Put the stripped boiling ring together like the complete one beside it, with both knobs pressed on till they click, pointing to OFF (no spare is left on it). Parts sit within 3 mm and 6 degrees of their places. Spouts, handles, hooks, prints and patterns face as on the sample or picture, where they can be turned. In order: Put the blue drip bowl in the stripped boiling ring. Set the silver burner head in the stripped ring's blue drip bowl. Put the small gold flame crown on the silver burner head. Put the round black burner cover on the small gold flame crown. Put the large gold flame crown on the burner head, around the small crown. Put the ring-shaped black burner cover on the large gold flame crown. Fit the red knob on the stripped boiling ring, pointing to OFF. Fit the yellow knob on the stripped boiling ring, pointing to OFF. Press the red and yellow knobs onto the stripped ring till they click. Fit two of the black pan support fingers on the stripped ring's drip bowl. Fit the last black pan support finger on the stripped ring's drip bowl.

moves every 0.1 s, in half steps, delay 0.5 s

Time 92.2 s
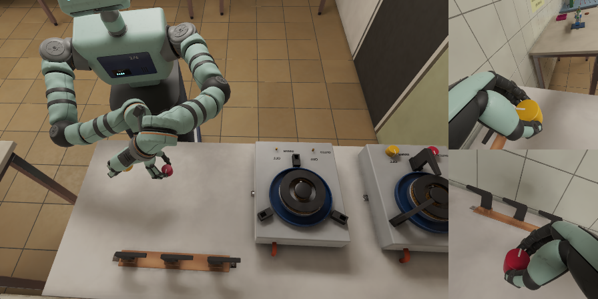C559 R445687347546588490478500402029t513518604i518559605m503559605e359672376 L427647333470588536577501563029t513483604i517442605m503441605e486641390

hold
hold
hold
hold
R496496502 L498498503
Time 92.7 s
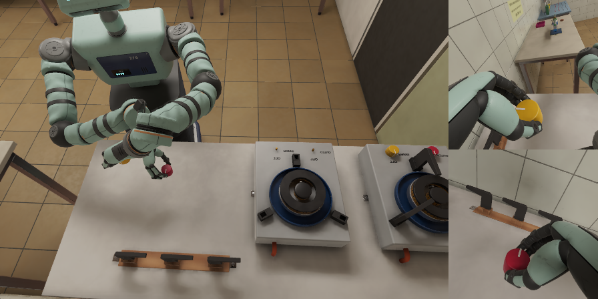C559 R445687346546588490479500402029t513518604i518559605m503559605e359672376 L427642334475589539586501551029t513483604i517442605m503441605e481636389

hold
hold
R499498502
hold
hold
B500504500
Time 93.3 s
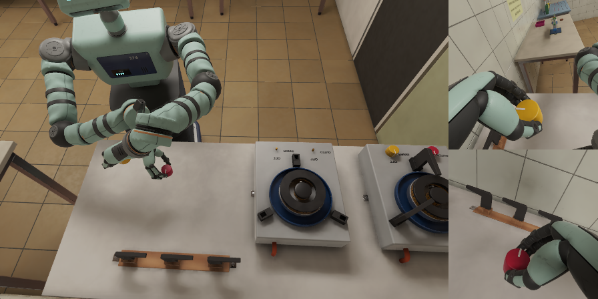C559 R445687346546588490479500402029t513518604i518559605m503559605e359672376 L427642335476589540586500551029t513483604i517442605m503441605e481636389

B499511500
L502498504 B499520499
B498528499
B498535500
B498542500
B497548499
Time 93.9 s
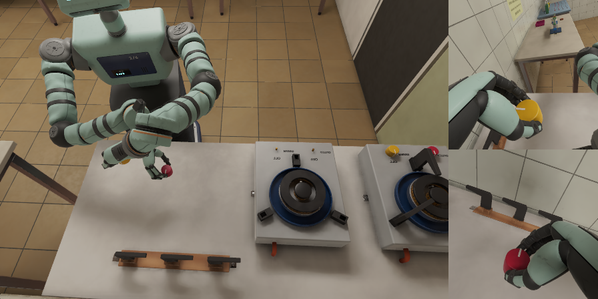C559 R445687346546588490479500402029t513518604i518559605m503559605e359672376 L427642334476589540586500551029t513483604i517442605m503441605e482636389

B497554499
B497558499
B496562499
B496565500
B496568500
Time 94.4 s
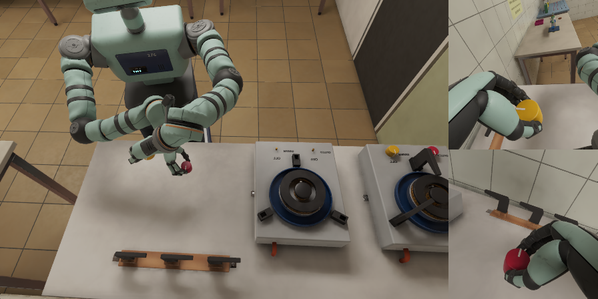C559 R461687349546588490479500402029t513518604i518559605m503559605e376672379 L443642338476589540586500551029t513483604i517442605m503441605e498636392

B496569499
B496570499
B496569499
B496566499
B496564499
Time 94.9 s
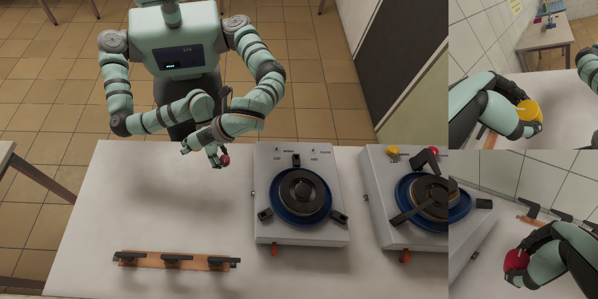C559 R497687356546588490478500402029t513518604i518559605m503559605e407672385 L479642344476589540586500551029t513483604i517442605m503441605e530636398

B496560499
B497556499
B497551500
B497545500
B498538500
